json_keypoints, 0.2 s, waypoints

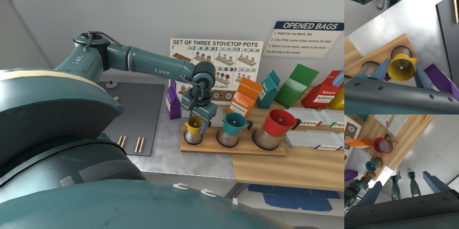R 476 -55 377, 0 0 -100, 0 -100 0, 110. L 399 249 101, 2 1 -100, -1 100 1, 62. Base. Head 45 47. Camera 84 55 537, 48 48 -73, 71 -71 0
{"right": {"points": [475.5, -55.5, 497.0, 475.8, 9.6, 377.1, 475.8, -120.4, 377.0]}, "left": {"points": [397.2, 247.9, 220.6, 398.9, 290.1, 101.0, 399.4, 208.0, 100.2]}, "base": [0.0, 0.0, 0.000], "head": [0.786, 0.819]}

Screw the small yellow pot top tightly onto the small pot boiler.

{"right": {"points": [477.6, -54.4, 496.2, 477.5, 10.6, 376.2, 477.5, -119.4, 376.2]}, "left": {"points": [397.7, 250.7, 210.3, 405.8, 285.4, 90.1, 393.2, 214.4, 90.4]}, "base": [0.0, 0.1, 0.000]}
